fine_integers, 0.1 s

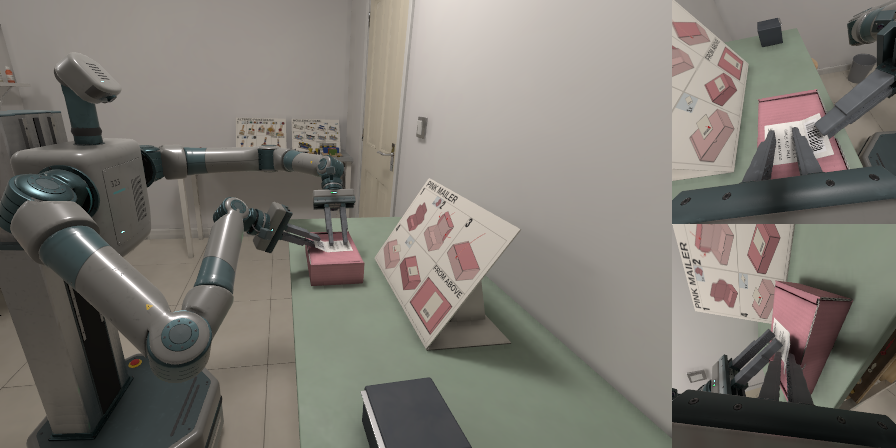R 640 -21 907, 79 41 -44, -47 -5 -88, 10. L 713 -11 902, 8 -71 -70, -100 -8 -3, 30. Base. Camera 638 -937 1303, 7 93 -35, 100 -6 3
64042,-2146,90677,-16750,12314,-5693,1030,71331,-1128,90202,18377,-17094,7928,3043,0,0,0

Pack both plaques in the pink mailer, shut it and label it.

63996,-2140,90779,-16749,12308,-5706,1530,71354,-1193,89863,18425,-17149,7894,3073,-4,-2,4
